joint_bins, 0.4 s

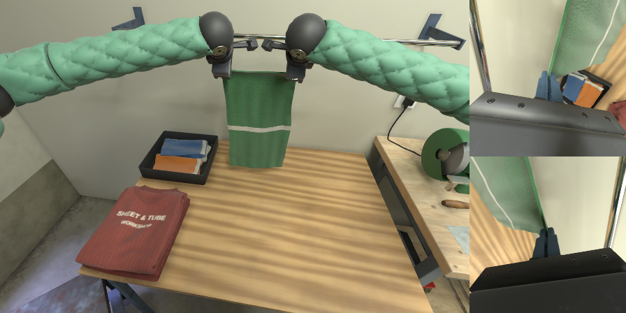R joints 87 45 -73 117 46 -91 -17, 834 -179 1277, 74 -11 -66, 66 -10 75, 3. L joints 94 34 -83 109 50 -78 -21, 863 23 1278, 74 -11 -66, -65 10 -75, 3. Torso joints 767. Base. Head 0 41. Camera 150 -1 1533, 75 0 -66, 0 -100 0

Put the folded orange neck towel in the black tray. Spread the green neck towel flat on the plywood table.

128 123 123 124 123 131 131 1 125 132 127 126 124 134 126 6 130 128 128 128 128 128
